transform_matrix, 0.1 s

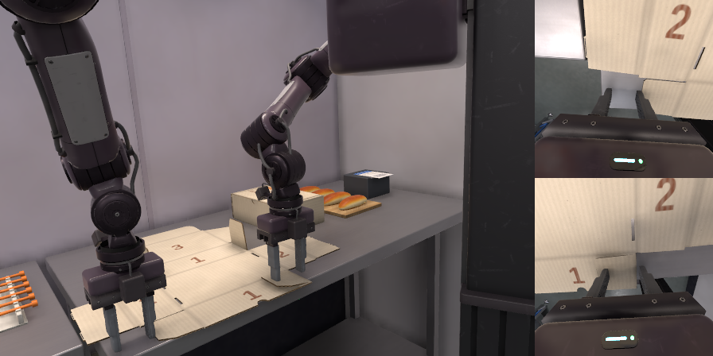R 261 20 21, 1 2 -100, -42 -91 -2, 54. L 393 307 12, 1 1 -100, -42 -91 -1, 43. Base. Camera -93 692 367, 49 -85 -20, -87 -48 -7
right matrix: 0.909 -0.418 0.012 0.261 -0.418 -0.908 0.019 0.020 0.003 -0.022 -1.000 0.021; gripper: 0.054
left matrix: 0.907 -0.422 0.005 0.393 -0.422 -0.907 0.010 0.307 0.001 -0.011 -1.000 0.012; gripper: 0.043
base: 0.000 0.000 0.000

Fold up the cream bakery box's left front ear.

right matrix: 0.908 -0.418 0.001 0.261 -0.418 -0.908 0.000 0.021 0.001 0.000 -1.000 0.012; gripper: 0.055
left matrix: 0.906 -0.422 0.001 0.391 -0.422 -0.906 0.000 0.303 0.001 0.000 -1.000 0.016; gripper: 0.044
